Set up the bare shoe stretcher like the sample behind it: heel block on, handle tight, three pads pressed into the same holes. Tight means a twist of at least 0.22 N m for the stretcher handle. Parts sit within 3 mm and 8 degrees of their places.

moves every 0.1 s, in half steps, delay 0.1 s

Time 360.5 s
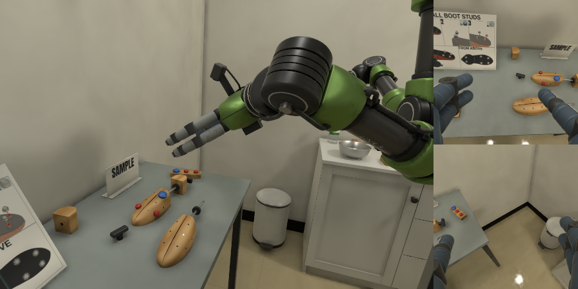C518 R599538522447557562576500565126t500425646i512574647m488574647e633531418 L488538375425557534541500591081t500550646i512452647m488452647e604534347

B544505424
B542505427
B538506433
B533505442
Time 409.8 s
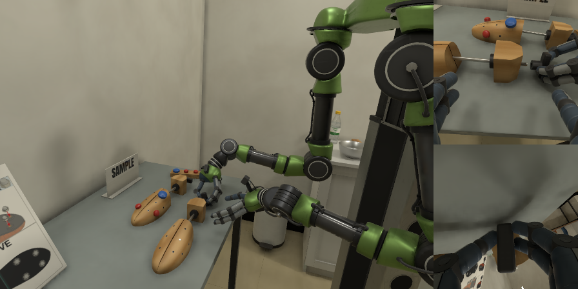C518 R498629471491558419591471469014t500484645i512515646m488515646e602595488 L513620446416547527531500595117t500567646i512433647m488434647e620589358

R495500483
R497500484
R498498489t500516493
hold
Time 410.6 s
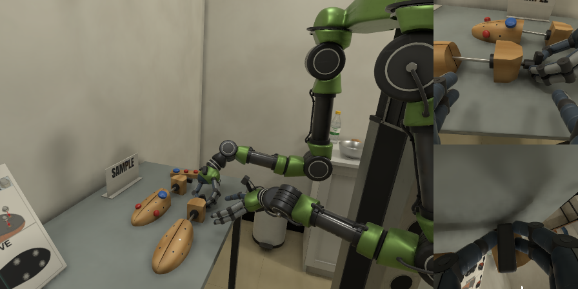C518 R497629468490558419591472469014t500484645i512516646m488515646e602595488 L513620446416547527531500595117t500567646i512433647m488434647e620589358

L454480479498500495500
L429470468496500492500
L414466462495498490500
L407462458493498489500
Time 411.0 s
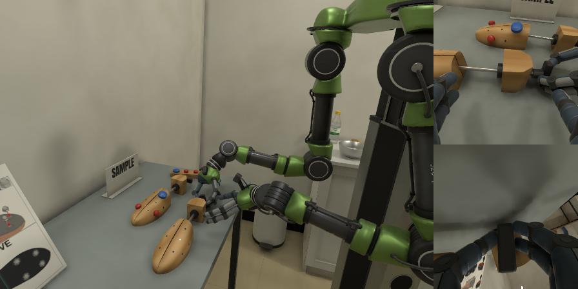C518 R497629468490558419591472469014t500484645i512516646m488515646e602595488 L505617443418550527531500595117t500567646i512433647m488434647e619590363

L409464458494498487500
L421480465495498490500
L439498474496498492500
L462516486
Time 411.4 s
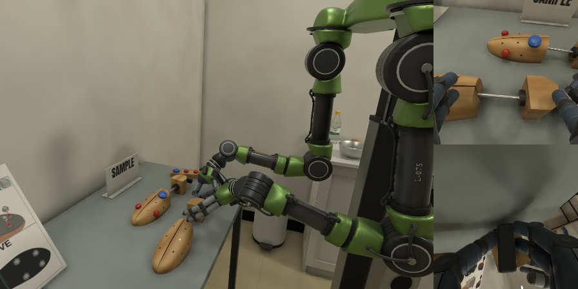C518 R497629468490558419591472469014t500484645i512516646m488515646e602595488 L491613436421556525531501595117t500567646i512433647m488434647e610594373

R503498499 L481526493
R501498496 L496530499
R499498491 L500528500
R498500489 L500518500
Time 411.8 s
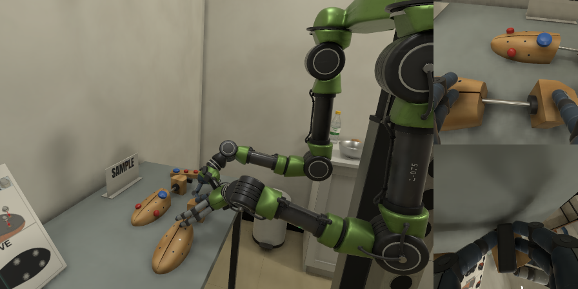C518 R497629468490558419591472469014t500484645i512516646m488515646e602595488 L487616435421557524530501595117t500568646i512433647m488433647e606594376

R497500490499500497500
R498500493495500485500
R499498496491500471500 L503516499m500501500
R501498496487500459500 Lm500502500
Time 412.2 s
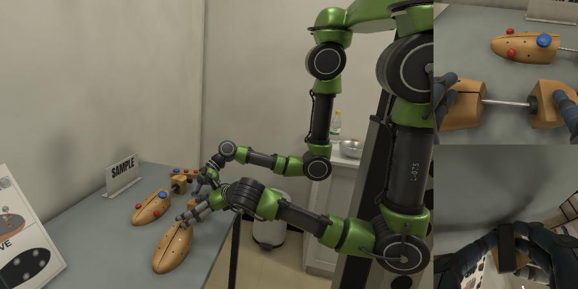C518 R496630467492557418590468470014t500484645i512516646m488515646e601595489 L487617435421556525530501595118t500568646i512433647m488432646e606594376

R501496498485500454500
R501498498485500452500
R501496498487500455500 Lm500503501
R501496498490500469500 Lm500504501
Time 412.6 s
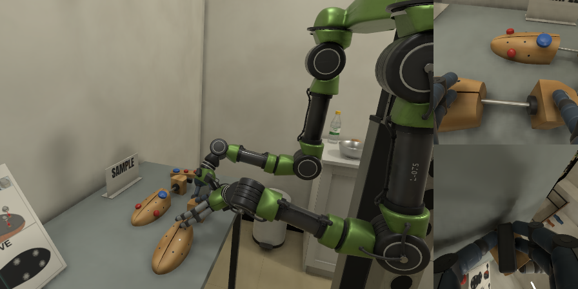C518 R497629466506550414579445473014t500484645i512516646m488515646e593595490 L487617435421556525530501595118t500568645i512433647m488432646e606594375

R501496498494500483500
hold
Lt500499500m500505502
hold
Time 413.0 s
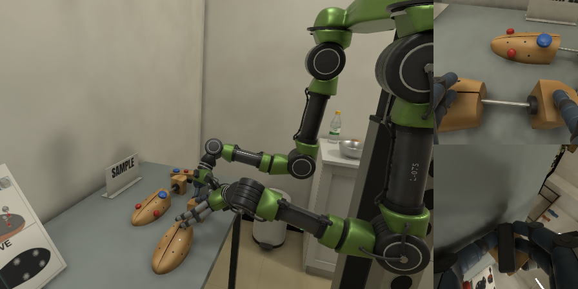C518 R497629466511547412573436475014t500484645i512516646m488515646e588595492 L487617435421556525530501595118t500568645i512433647m488432646e606594375

hold
Rt500508497i500494498m500495498 Lm500505502
Rt500501500i500499500m500499500 Lm500506502
Rt500499500i500502500m500502500
Rt500498500i500503500m500503500 Lt500498501
Rt500497500i500504500m500504500
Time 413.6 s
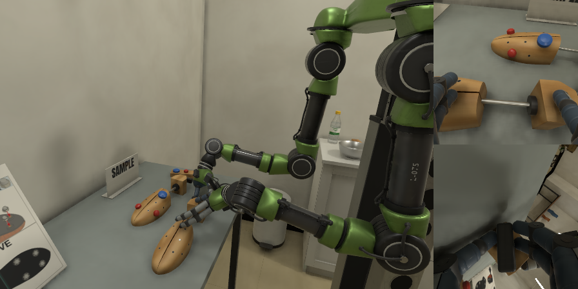C518 R497629466511546412573436475018t500482645i512517646m488517646e587595492 L487617435421556524530501595118t500568645i512433647m488432646e606594375

Lm500507502
Rt500498500 L502516501
Rm500502500
R502498507t500492500i500508500m500508500 Lt500497501m500507501
R506494517501500498500t500484500i500516500m500516500
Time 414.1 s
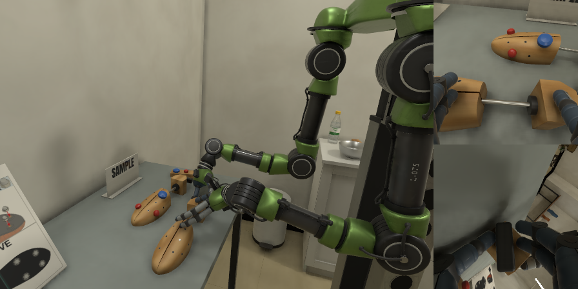C518 R497629466511546412573436475024t500479645i512520646m488520646e587595492 L487617435421556524530501595119t500569645i512433647m488433647e606594375

R509490527499504496500t500477500i500523500m500523500
R512486530501508492500t500468499i500526500m500526500 Lm500508502
R511484528500514487500t500468498
R513484524501520481500t500469497 Lt500496501
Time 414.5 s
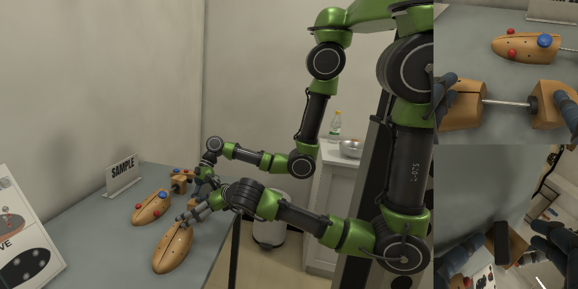C518 R498627469510546412571435474062t500463645i512543647m488543647e588595492 L487617435421556524530501595119t500569645i512433647m488432646e606594376

R510482519499528472500t500472497
R510480512500536466500t500475496
R512476509498542463500t500478496 Lm500509503
R512474502497544461500
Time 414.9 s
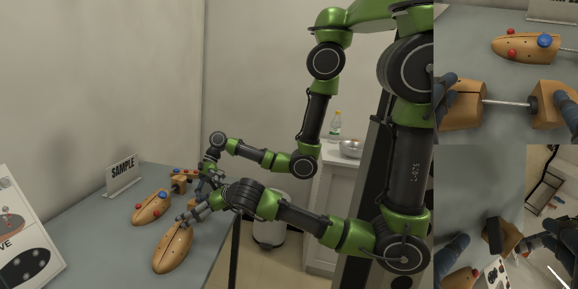C518 R500622472503544410560427466091t500444645i512553646m488553647e590595491 L487617435421556524530501595118t500568645i512433647m488432646e606594376

R511470498495546462500t500487497 Lt500496502
R508468495495546462500t500493498
R508466490492546463500t500500499 Lt500495502
R505466485491544465500t500511502 Lm500510502
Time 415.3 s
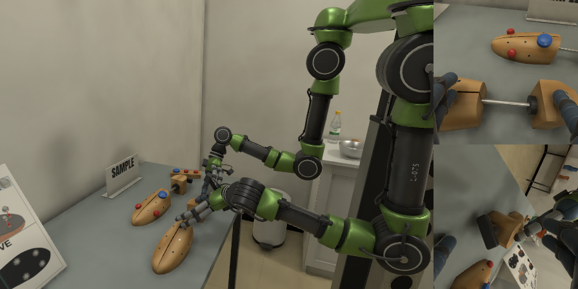C518 R501617472489543410533417456107t500429642i512553646m488553647e594595490 L487617435421556524530501595118t500568646i512433647m488432646e606594375

R503470480490538469500t500515503
R501474475491532473500t500513503
R497480473490524479500 Lt500495501m500511503
R493484472493518485500
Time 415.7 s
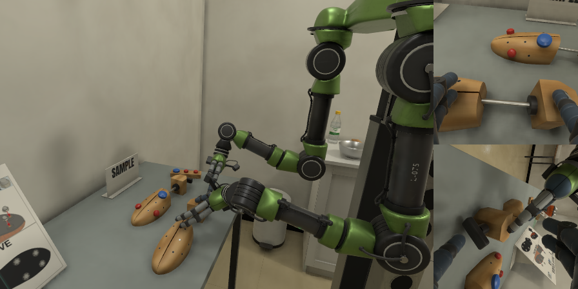C518 R501612469476542412507411455093t500442645i512553646m488553647e596595490 L487617435421556525530501595118t500568646i512433647m488432646e606594376

R492490469495512490500
R490494469 Lm500512503
R491498471499504497500
hold
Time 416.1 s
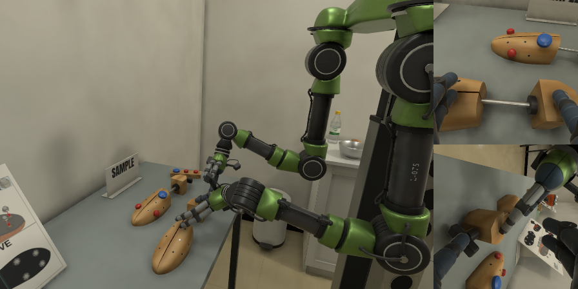C518 R500610464472541413497409458090t500445645i512553646m488553647e596595490 L487617435421556524530501595118t500568645i512433647m488432646e606594375

hold
Lm500513502
hold
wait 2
Lt500494501m500513503
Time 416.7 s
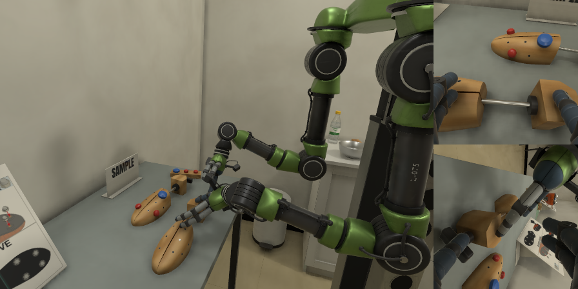C518 R499610462471541413496409458090t500445645i512553646m488553647e596595490 L487617435421556524530501595118t500568645i512433647m488433646e606594375

R497502501
hold
Lt500494502m500514503
hold
R499500502
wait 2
R490496503 Lm500515503
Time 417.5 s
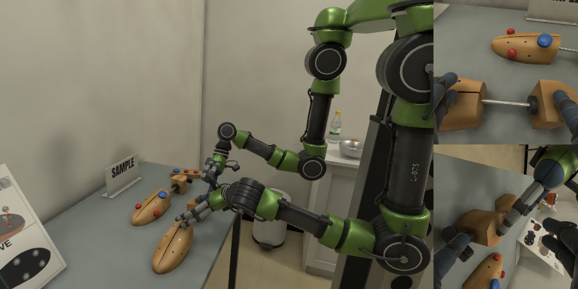C518 R499610462471541413496409458090t500445645i512553646m488553647e596595490 L487617435421556524530501595118t500568645i512433647m488433646e606594375

R482492504 Lt500493502
R469494508 Lm500515504
R462500512
R458512515
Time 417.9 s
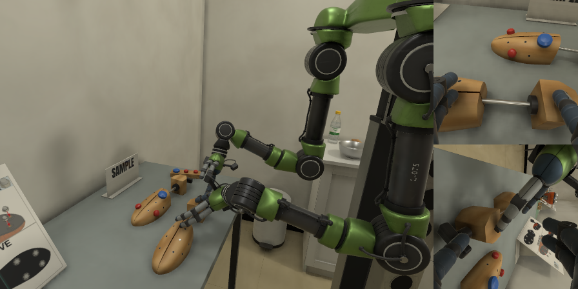C518 R497609463471541413496409459090t500446645i512553646m488553647e593595490 L487617435421556524530501595117t500568645i512433647m488434646e606594375

R462526512 Lt500494502
R471538509
R486546503500500500500t500497500
R503548499
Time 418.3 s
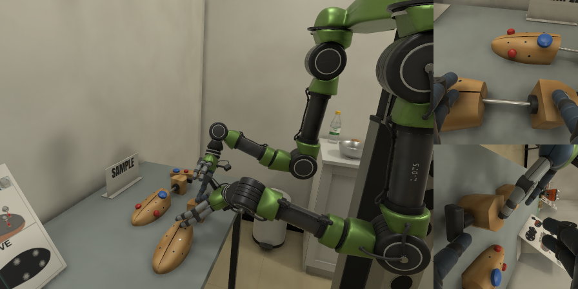C518 R491612465471541413496409459087t500449646i512553646m488553647e588595491 L487616435421556524530502595117t500567646i512433647m488434647e606594375

R517546494t500495499 Lm500513502
R531532490
R541520487
R544504484
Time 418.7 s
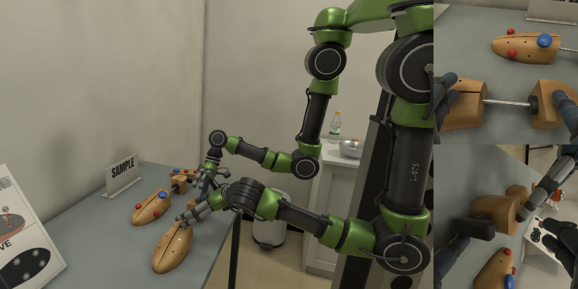C518 R492619464471541413496409459090t500446645i512553646m488553647e591595491 L487616435421556524530501595117t500568646i512433647m488434647e606594375

R544492484
R539478487t500499500
R529464491
R512456496t500502501
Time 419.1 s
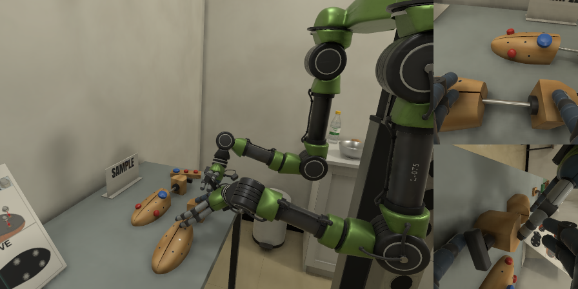C518 R499619462471541413496409458093t500442645i512553646m488553647e598595490 L487616435421556524530501595117t500567646i512433647m488434647e606594375

R498452499t500503501
R482456504t500505501
R469464508t500506501 Lm500512503
R459478513t500506501 Lm500512502
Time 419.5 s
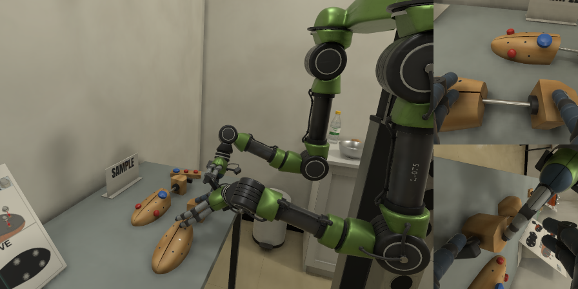C518 R500612462471541413496409459093t500442645i512553646m488553647e598595490 L487616435421556524530501595117t500567646i512433647m488434647e606594376

R454492515t500505501
R454510515
R459526513 Lt500495501m500511502
R471538509t500498499
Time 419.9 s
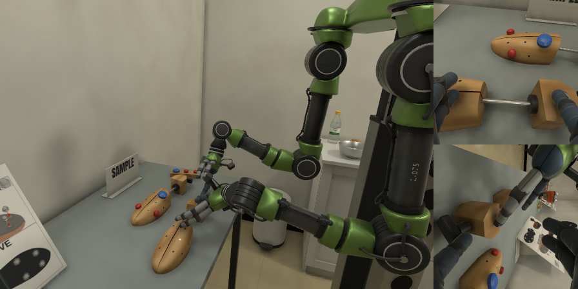C518 R494610464472541413496409459086t500450646i512553646m488553647e590595491 L487616435421556524530501595116t500567646i512433647m488435647e606594376

R485544505t500497499
R501548498t500494499
R515546495t500493499
R529534489t500493499 Lm500510503
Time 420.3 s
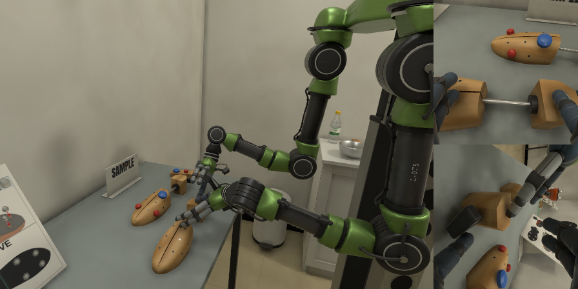C518 R490616465471541413496409459085t500450646i512553646m488553647e588595491 L487616435421556524530501595116t500567645i512433647m488435647e606594375

R541522487 Lt500495502
R546506485t500496500
R546494485 Lm500510502
R541480487
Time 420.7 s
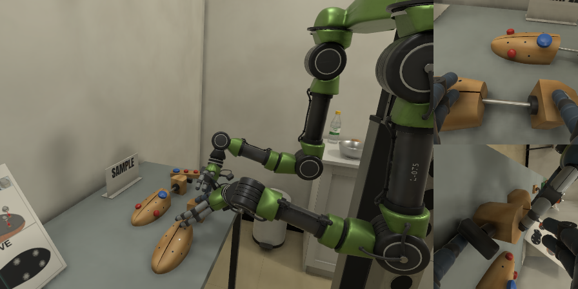C518 R495620463471541413497409458091t500445645i512553646m488553647e594595490 L487616435421556524530501595116t500567646i512433647m488434647e606594375

R531466490 Lm500509502
R515456495t500502500
R501452498t500504500
R484456503t500505501
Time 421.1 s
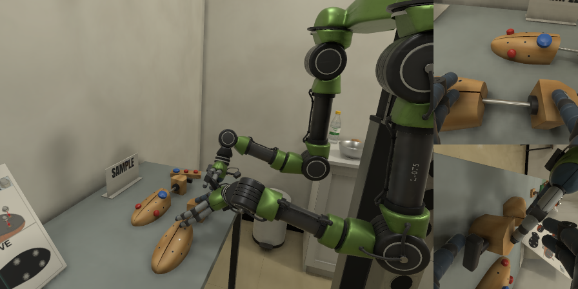C518 R501616461471541413496409458095t500441645i512553646m488553647e599595489 L487616435421556524530501595116t500567646i512433647m488434647e606594376

R471462509t500506501 Lt500496501
R460476511
R455490513t500505500 Lm500508502
R455508513t500503500
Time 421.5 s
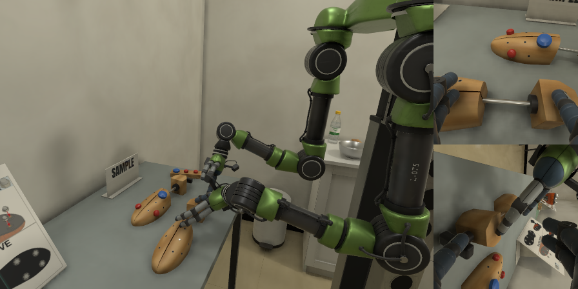C518 R498609462471541413496409459090t500446646i512553646m488553647e594595490 L487616435421556524530501595116t500567646i512433647m488434647e606594376

R459524513 Lm500508501
R469536510t500499500
R483546506t500497500
R498548499t500495500 Lm500507502
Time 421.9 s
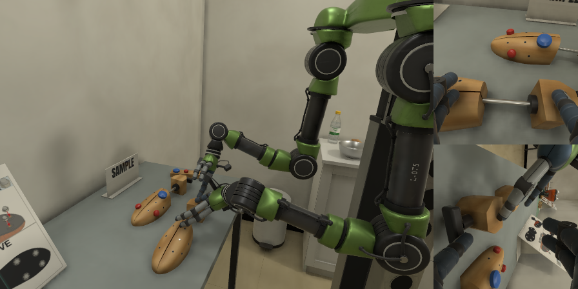C518 R492611464472541413496409459085t500450646i512553646m488553647e588595491 L487616435421556524530501595116t500567646i512433647m488434647e606594376

R515546495t500494500
R529534489t500494500
R539524487t500495499
R543508486t500496499 Lt500497501
